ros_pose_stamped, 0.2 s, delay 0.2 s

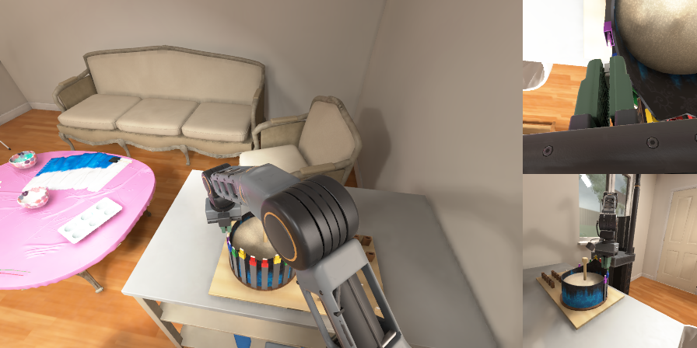R 443 358 974, 0 1 -100, 30 -95 -1, 5. Base. Camera 23 181 1573, 74 12 -66, 16 -99 0
pose: {position: {x: 0.4429, y: 0.3580, z: 0.9744}, orientation: {x: -0.988, y: -0.153, z: 0.001, w: 0.004}}
gripper: {position: 0.0054}
base: {forward: 0.0000, left: 0.0000, turn_left: 0.000}

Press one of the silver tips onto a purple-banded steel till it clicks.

pose: {position: {x: 0.4440, y: 0.3596, z: 0.9673}, orientation: {x: -0.989, y: -0.150, z: -0.003, w: 0.006}}
gripper: {position: 0.0000}
